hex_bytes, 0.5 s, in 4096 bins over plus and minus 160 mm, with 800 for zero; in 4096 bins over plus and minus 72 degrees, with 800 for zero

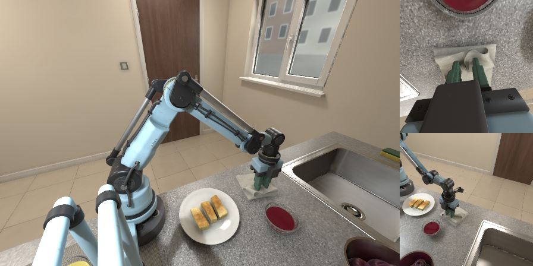R 237 456 423, 0 100 0, -96 0 -28, 26. Camera 1404, 0 47 88, 100 0 0

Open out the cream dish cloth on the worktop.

6827E760B7F67FE8074C9
